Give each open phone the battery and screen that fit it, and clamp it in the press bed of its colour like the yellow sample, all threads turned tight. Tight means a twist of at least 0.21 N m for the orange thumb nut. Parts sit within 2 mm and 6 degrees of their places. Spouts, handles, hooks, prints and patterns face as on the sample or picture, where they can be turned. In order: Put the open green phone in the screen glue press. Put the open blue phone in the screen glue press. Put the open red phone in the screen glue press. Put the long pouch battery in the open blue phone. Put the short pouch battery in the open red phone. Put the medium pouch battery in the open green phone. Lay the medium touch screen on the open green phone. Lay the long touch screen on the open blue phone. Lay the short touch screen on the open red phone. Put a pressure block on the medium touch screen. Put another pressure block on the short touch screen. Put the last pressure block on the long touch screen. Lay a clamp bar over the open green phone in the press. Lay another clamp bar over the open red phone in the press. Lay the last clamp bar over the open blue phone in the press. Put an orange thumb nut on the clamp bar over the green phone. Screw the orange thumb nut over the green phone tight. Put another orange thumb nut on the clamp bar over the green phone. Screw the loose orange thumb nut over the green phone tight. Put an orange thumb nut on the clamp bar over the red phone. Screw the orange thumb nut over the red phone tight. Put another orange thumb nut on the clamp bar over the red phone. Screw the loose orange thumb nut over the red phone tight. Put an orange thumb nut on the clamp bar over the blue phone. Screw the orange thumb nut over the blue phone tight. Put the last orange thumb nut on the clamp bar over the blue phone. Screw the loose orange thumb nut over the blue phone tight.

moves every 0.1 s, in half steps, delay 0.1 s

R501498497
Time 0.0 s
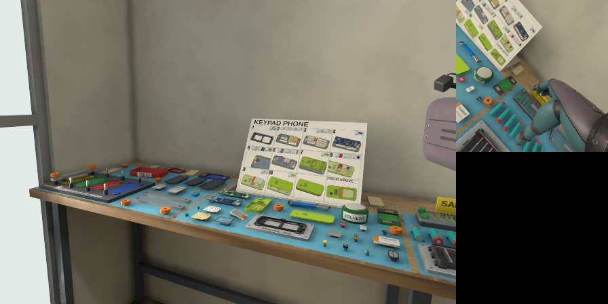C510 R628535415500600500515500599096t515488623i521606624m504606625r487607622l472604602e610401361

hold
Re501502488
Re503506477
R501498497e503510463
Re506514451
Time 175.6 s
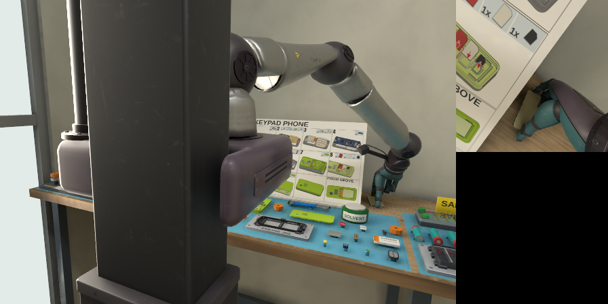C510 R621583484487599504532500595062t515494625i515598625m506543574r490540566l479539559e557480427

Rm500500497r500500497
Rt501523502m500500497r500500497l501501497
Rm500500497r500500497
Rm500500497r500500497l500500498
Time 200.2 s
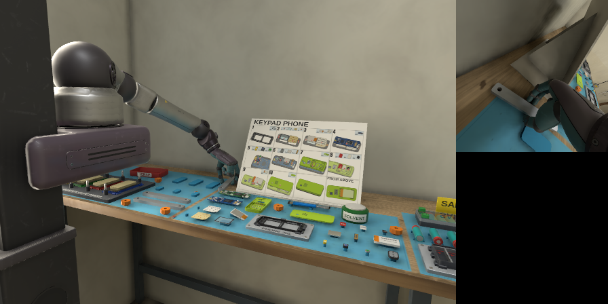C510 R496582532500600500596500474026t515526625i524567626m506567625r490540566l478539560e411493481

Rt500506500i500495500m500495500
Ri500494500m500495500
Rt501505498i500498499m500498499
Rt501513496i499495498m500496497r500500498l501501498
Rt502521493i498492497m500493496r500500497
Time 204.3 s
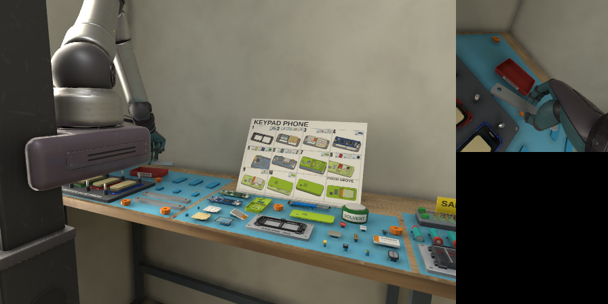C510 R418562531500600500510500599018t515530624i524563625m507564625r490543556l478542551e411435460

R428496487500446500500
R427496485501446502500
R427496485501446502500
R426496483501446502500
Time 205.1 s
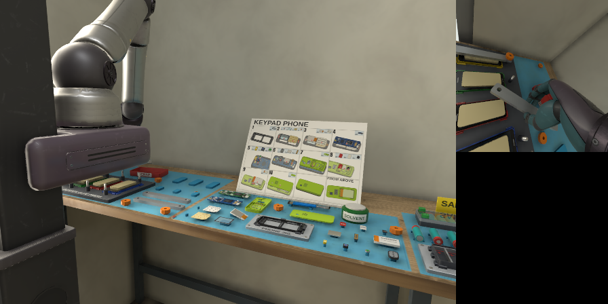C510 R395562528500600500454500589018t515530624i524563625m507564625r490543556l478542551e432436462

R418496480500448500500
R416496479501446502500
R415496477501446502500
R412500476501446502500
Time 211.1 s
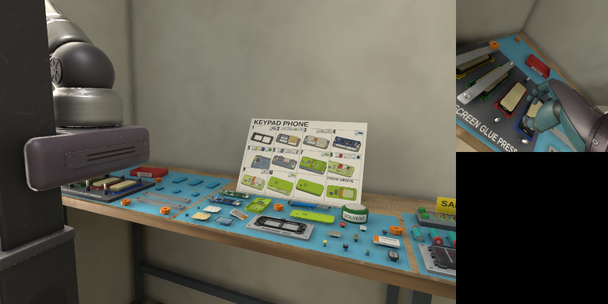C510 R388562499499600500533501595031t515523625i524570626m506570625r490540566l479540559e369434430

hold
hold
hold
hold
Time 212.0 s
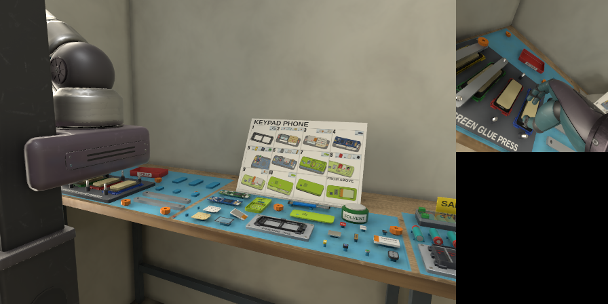C510 R390562497500600500540500592031t515523625i524570626m506570625r490540566l479540559e362439423

B498458500
B497446500
B497439500
B496436500
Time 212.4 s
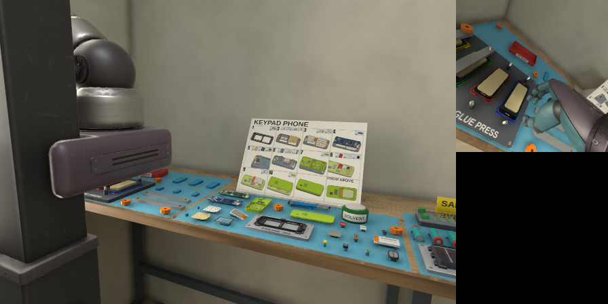C510 R406562488500600500540500592031t515523625i524570626m506570625r490540566l479540559e375438416

B496438500
B496442500
B497451500
B498462501
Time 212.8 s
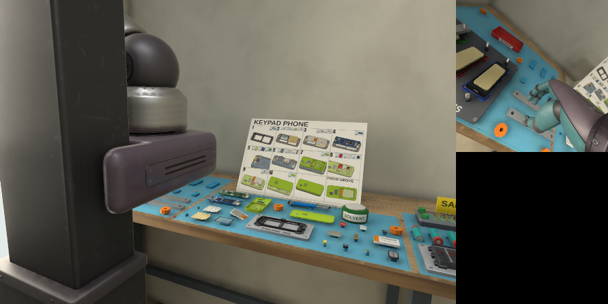C510 R428562476500600500540500592031t515523625i524570626m506570625r490540566l479540559e397439403

B499476500
hold
hold
hold
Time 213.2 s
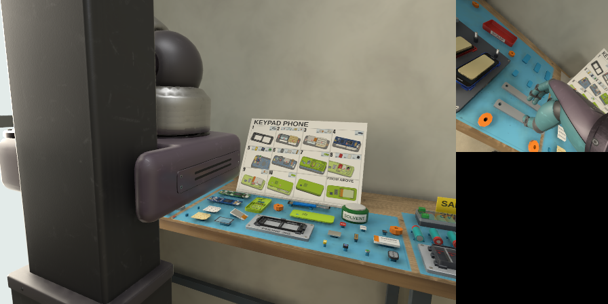C510 R436562472500600500540500592031t515523625i524570626m506570625r490540566l479540559e407439398

hold
hold
hold
hold
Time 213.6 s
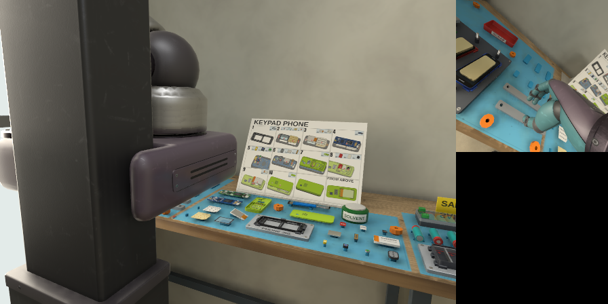C510 R435562472500600500540500592031t515523625i524570626m506570625r490540566l479540559e407439398

hold
hold
R508498494
R517500490
R532508483
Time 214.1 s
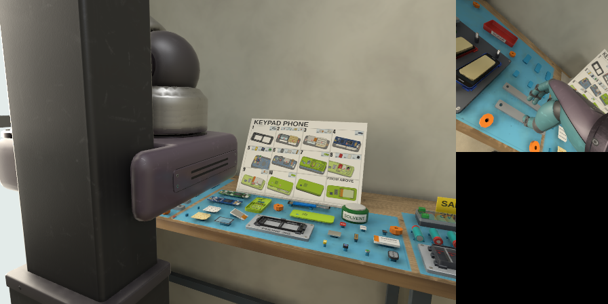C510 R435562472500600500540500592031t515523625i524570626m506570625r490540566l479540559e407439398

R543518478
R539528480
R528534485
R516534491
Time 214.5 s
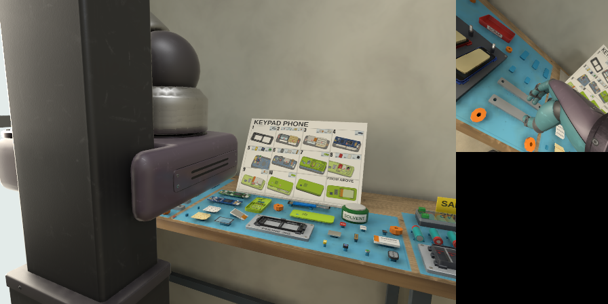C510 R441565469500600500540500592031t515523625i524570626m506570625r490540566l479540559e412436404

R506528495
R503518497
hold
hold
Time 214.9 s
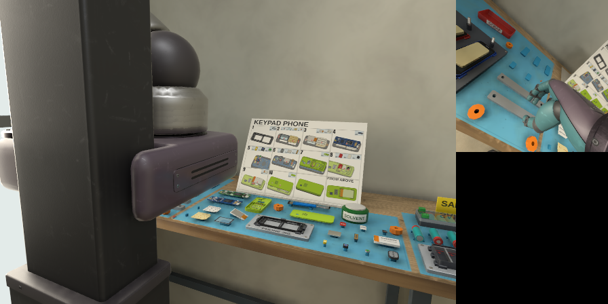C510 R442569469500600500540500592031t515523625i524570626m506570625r490540566l479540559e414438409

hold
hold
hold
hold
R502498499
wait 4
R500500500
hold
hold
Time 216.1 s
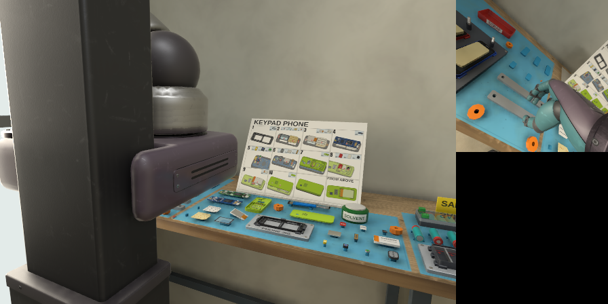C510 R442570469500600500540500592031t515523625i524570626m506570625r490540566l479540559e414438410

hold
R502508499
R500520500502502499500
R501540502
R501558502
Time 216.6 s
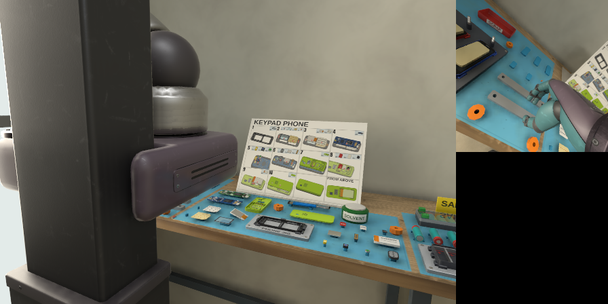C510 R442571469500600500540500592031t515523625i524570626m506570625r490540566l479540559e414439411

R503560501500500500500
R500554500
R502538499
R501524497
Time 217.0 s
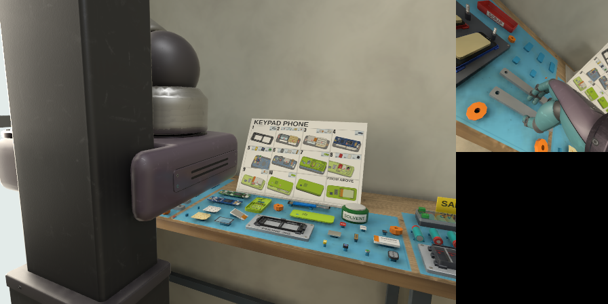C510 R442579470500600500540500591031t515523625i524570626m506570625r490540566l479540559e413446416

R501514497
hold
hold
hold
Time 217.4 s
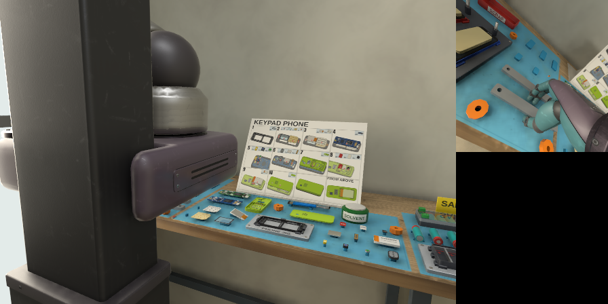C510 R441582470500600500540500592031t515523625i524570626m506570625r490540566l479540559e412449419

Ri499499500
Rt501501500
Ri499499499
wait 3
Rt501505500i501497501m500495500
hold
Rt500506500i500496500m500495500
Rt500506500i500494500m500495500
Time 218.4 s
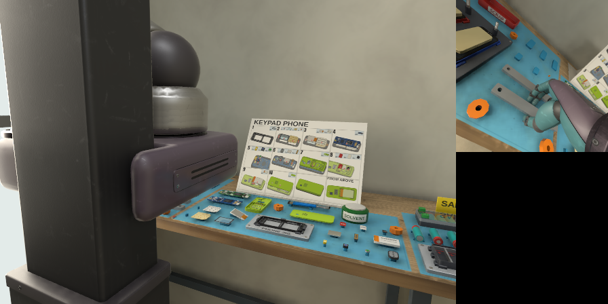C510 R441582470500600500540500592026t515525625i524567626m506566625r490540566l479540559e413449419

Rt500507500i500494500m500495500
Rt500502500i500495500m500499500
Rt501508498i499498499m500498499
Rt502516495i499495498m500494497r500500498l500500498
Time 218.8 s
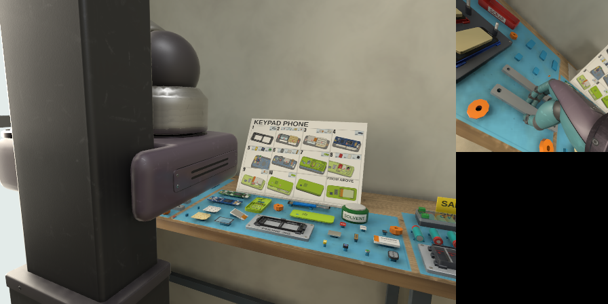C510 R441582470500600500540500592021t515527626i524562626m506563626r490540566l479540559e413449419

Rt502523493i498492497m499491496r500500497
Rt502523493i499491497m499491496l500500497
Ri499490497m499490496r500500497
Rr500500497l501501498
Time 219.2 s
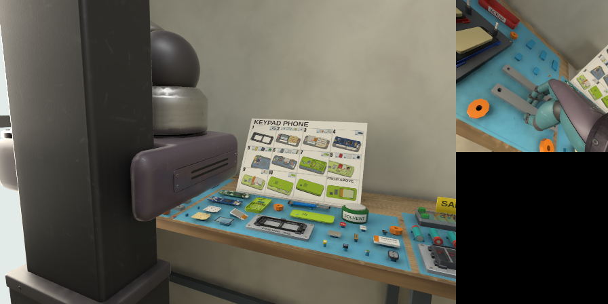C510 R441582470500600500540500592018t515529625i524562625m506563625r490540563l479540557e413449419

R502496499r500500497l501501498
R502490499r500500497l500501498
R502478499
R502462499r500501497l500500498
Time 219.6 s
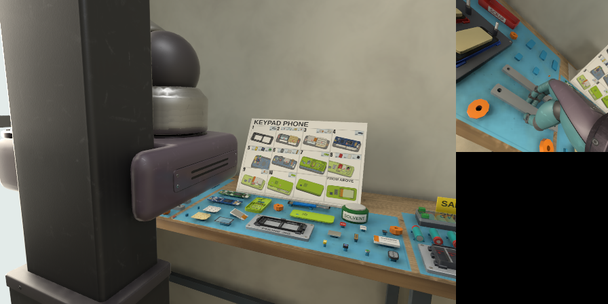C510 R441582470500600500540500592018t515529625i524562626m506563625r490540560l479541554e413449418

R495438502
R483412510500498500500l500501498
R464402523500490500500r499501499
R446412536500474500500
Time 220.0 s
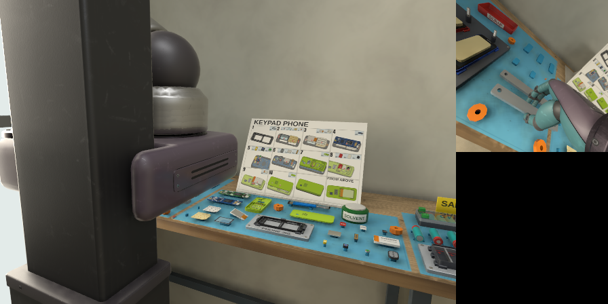C510 R441575470500600500540500592018t515529625i524562626m506563625r491541557l479541552e412443413

R433436546500460500500
R428462550500452500500i498489496r500502499
R428480550500448500500
R432490548500446500500
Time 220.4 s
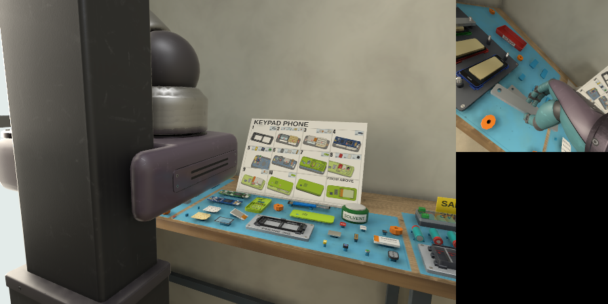C510 R432564477500600500525500597018t515529625i524562626m506563625r490542556l478542551e415435407

R435494545503446501500
R437494544503446501500
R438496543501446502500
R438496543501446502500
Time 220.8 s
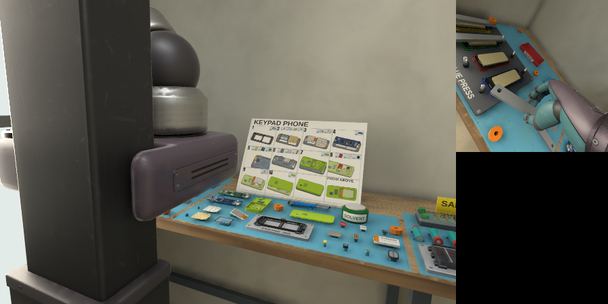C510 R421563484501600500496500600018t514529625i524562625m506563625r490543556l478542551e425433416

R439496541501446502500
R441496540501446502500
R441496540501446502500
R441498540500446500500
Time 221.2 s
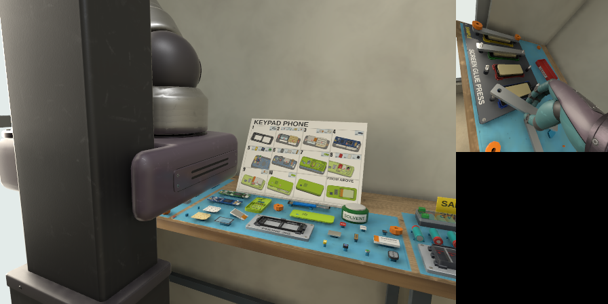C510 R412563491501600500468500595018t514529625i524562625m506563625r490543556l478542551e437433426

R441498540500446500500
R439496541500446500500
R439496541501446502500
R438496543501446502500
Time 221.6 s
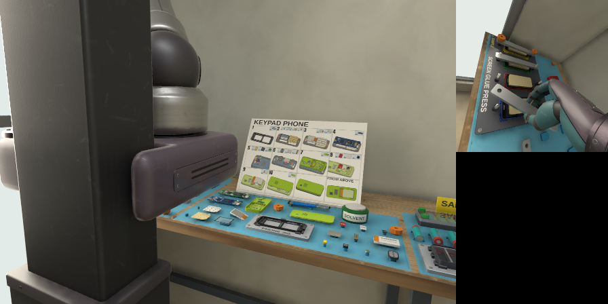C510 R402563497501600500443501582018t514529625i524562625m506563625r490543556l478542551e450438436

R436498547501446502500
R432500548501446502500
R434506548501450502500
R438514543501456502500
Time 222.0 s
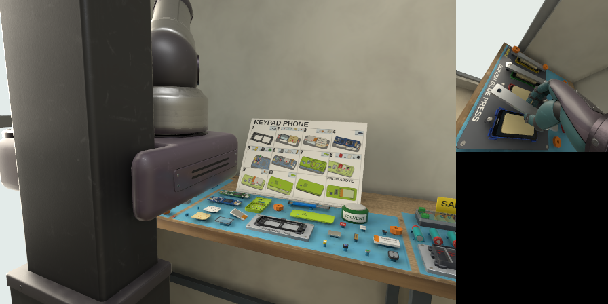C510 R392563504501600500421501562018t514529625i524562625m506563625r490543556l478542551e462450446

R452520535501466502500
R467524524501476502500
R483520512
R493512503
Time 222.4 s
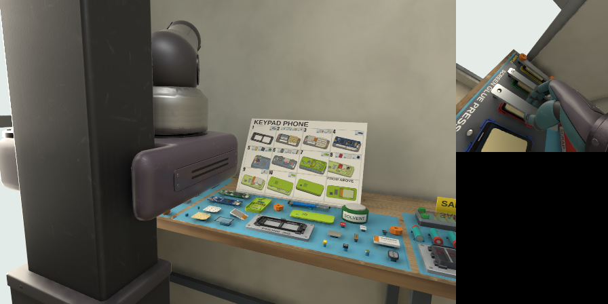C510 R384566510501600500410501544018t514529625i524562625m506563625r490543556l478542551e465465453

hold
hold
hold
hold
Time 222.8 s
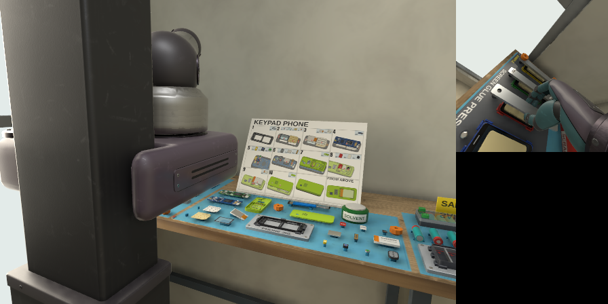C510 R383568511500600500409500542018t514529625i524562625m506563625r490543556l478542551e465468453

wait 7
R497498497500502500500t504522493
R492498497
hold
R495498498500502500500
hold
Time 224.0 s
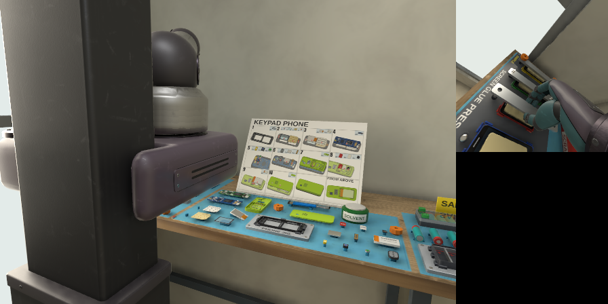C510 R382568511500600500410500543018t515529625i524562625m506562625r490543556l478542551e464468453

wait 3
R501496497
hold
hold
R501498497500498500500
R502500499500496500500
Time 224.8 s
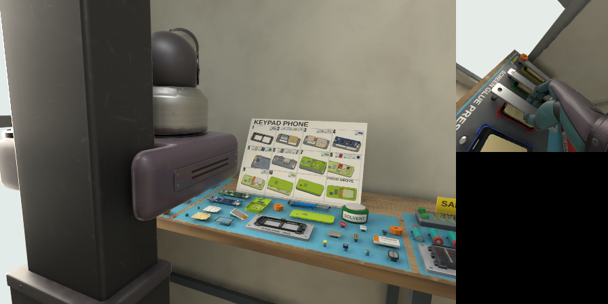C510 R382568511500600500410500543018t515529625i524562625m506562625r490543556l478542551e464468453

R502504499500494500500t502522492
R502504499
R501506497
R501506497500498500500
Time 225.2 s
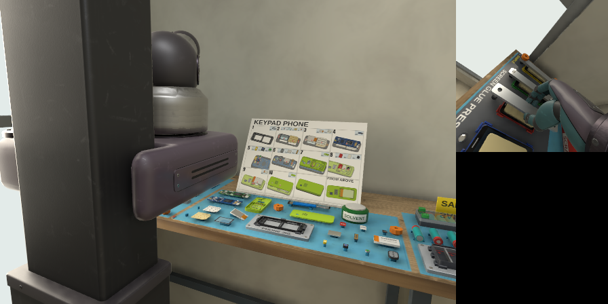C510 R382569511500600500409500541018t515529624i524562625m506562625r490543556l478542551e464469454

R501508497
R501510497500502500500
R501510497
R501512497
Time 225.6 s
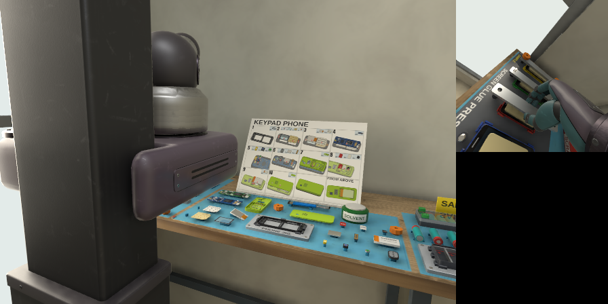C510 R382571511500600500409500541018t515529624i524562625m506562625r490543556l478542551e464470454

R500512496
R501512497
R499512498501498502500
R499512498
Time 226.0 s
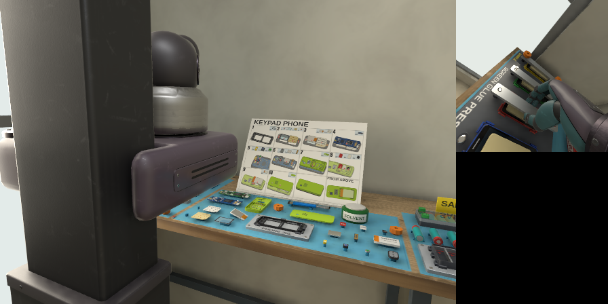C510 R382573511500600500409501542018t515529624i524562625m506562625r490543556l478542551e464472454

R501510497
R501508497500500500500
Rt501522493
R501502497
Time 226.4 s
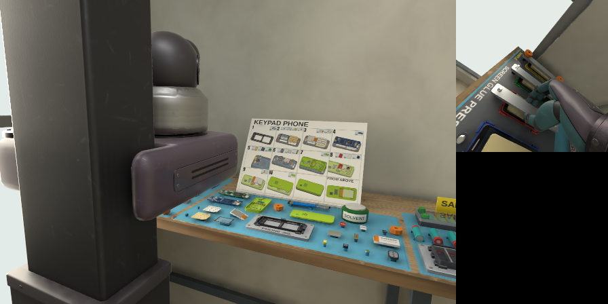C510 R381575511500600500409500541018t515529624i524562625m506562625r490543556l478542551e464474455

hold
hold
hold
R501496497t501513497i499493498m500494498
R501492497t500502500i500499500m500499500
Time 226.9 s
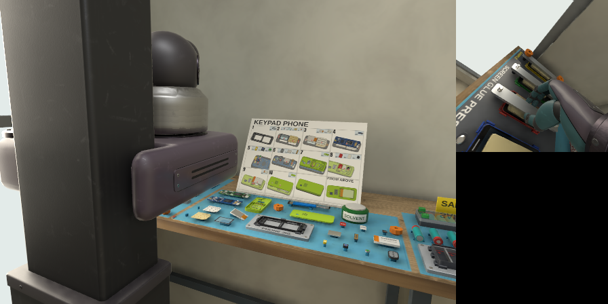C510 R382575511500600500409500541018t514529624i524562625m506562625r490543556l478542551e464474455

R501486497t500499500i500502500m500502500
R503478497t500497500i500504500m500504500
R510456493500502500500t500495500i500507500m500507500r500499501l500499501
R521438488500508500500t501496500r500499502l500500503
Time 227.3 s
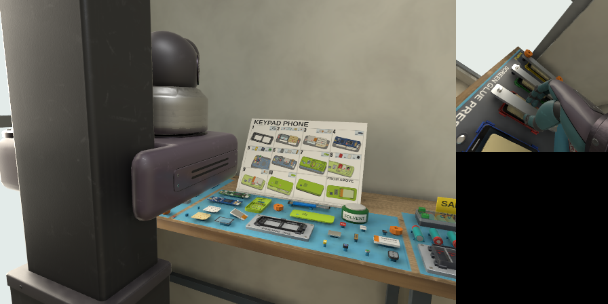C510 R381574511500600500409500541023t514526625i524564625m506565625r490543556l478542551e464473455

R551432477500528500500t501499500m500503500r500498506l500498505
R583442460500550500500r500499504l500499503
R610462448499574498500r500499507l501498504
R624478444500588500500
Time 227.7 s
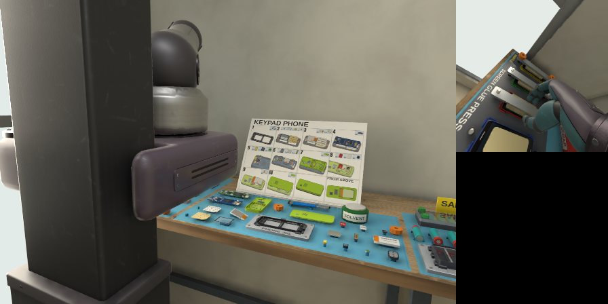C510 R387565509500600500414500550031t515523625i524570626m506570626r490541561l478540555e466460451

R629488446500598500500r500499503l501499503
R629492450500602500500r500500501
R627492451502602499500r500500501
R625492452502602499500l500500501
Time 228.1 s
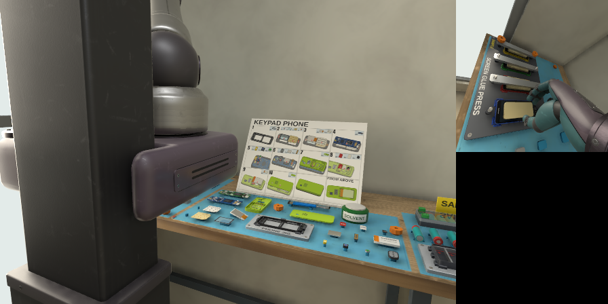C510 R405564500500600499446501584031t515524625i524570626m506570626r490540565l479539559e451439437

R627492451504602498500
R628494448501602497500
R628500448501598497500
R622510449501588497500
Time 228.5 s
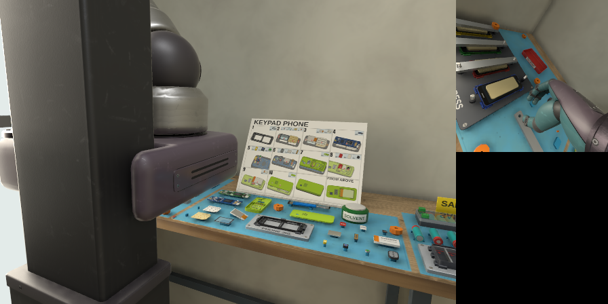C510 R425563492499600499497501600031t515524625i524570626m506570626r490540566l479539560e430434422

R597522458503568497500
R571532468501546497500
R543534478
R523528487499512498500
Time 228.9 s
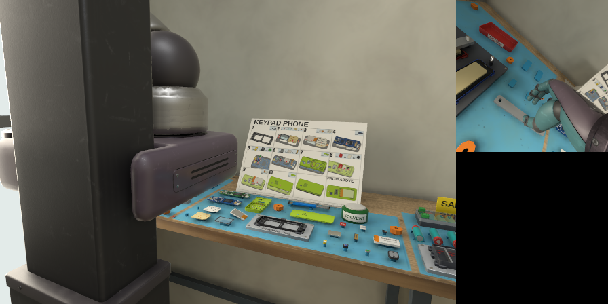C510 R441565486499600500537500593031t515524625i524570626m506570626r490540566l479539560e415440413

R510518493
R505510496
R501504497500500500500
hold
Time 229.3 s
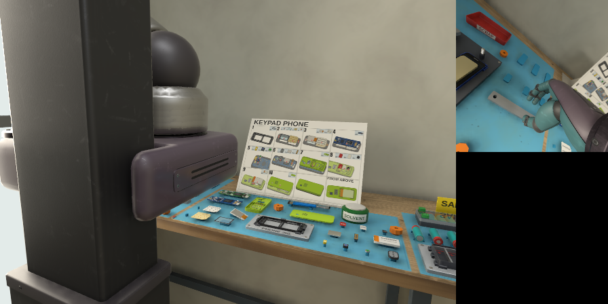C510 R444569485500600500542500591031t515524625i524570626m506570626r490540566l479539560e413444415

hold
hold
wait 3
R502508499
R504520498
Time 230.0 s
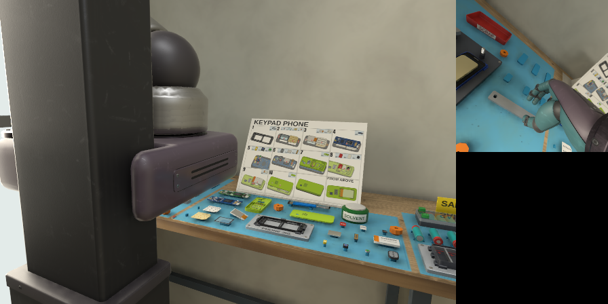C510 R444569484500600500542500591031t515524625i524570626m506570626r490540566l479539560e413444415

R504542498
R504558500
R504562498
R502554499
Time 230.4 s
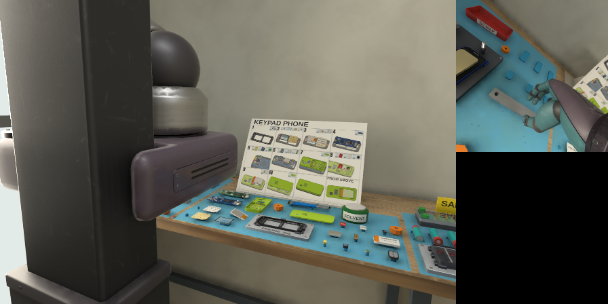C510 R444576485500600499542500591031t515524625i524570626m506570626r490540566l479539560e413447418

R501538497
R502524499
R501514497
hold
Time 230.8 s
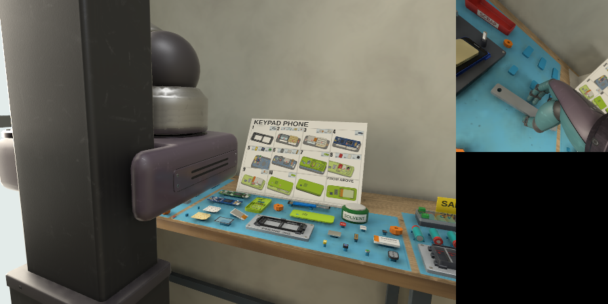C510 R444582485500600500542500591031t515524625i524570626m506570626r490540566l479539560e413453422

hold
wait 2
Rt500506500i500494500m500494500
hold
Rt500507500i499494500m500494500
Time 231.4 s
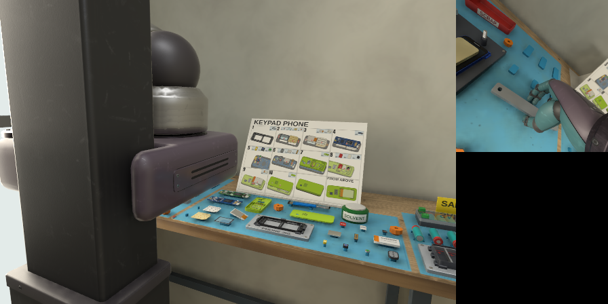C510 R444582485500600500542500591029t515524625i524569626m506569626r490540566l479539560e413453423

R502500499t500507500i499494500m500499500
Rt500502499i500494499
Rt501507498i500497499m500497499
Rt501515496i499494498m500493498r500500498l500501498
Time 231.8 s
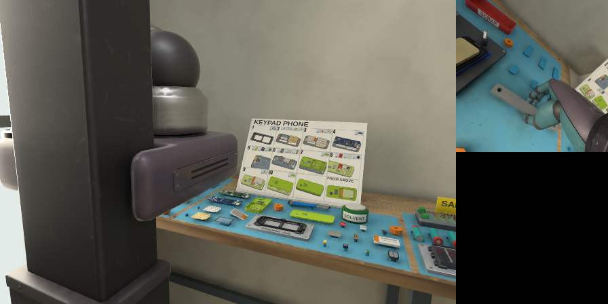C510 R444582485500600499542501591021t515527626i524563626m506565626r490540566l479539560e413453423

Rt502523493i498492497m500490496r500500497l501500497
Rt502524493i498490497r500500497l501501497
Rm499490496r500500497l501501497
R501496497r500500497
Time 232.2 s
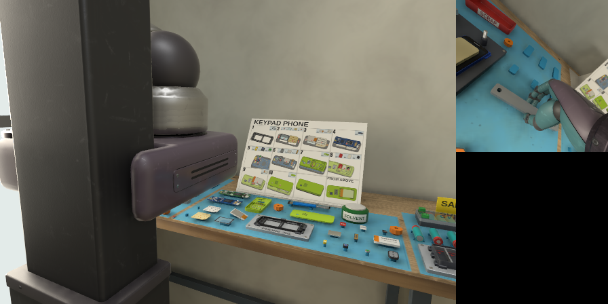C510 R444582485500600499542501591018t515529625i524563626m507563625r490540564l479539557e413453423

R502490499r500500497l500500498
R502478499r500500497l500500498
R501460497
R494438501i499489496r500501497l500501498
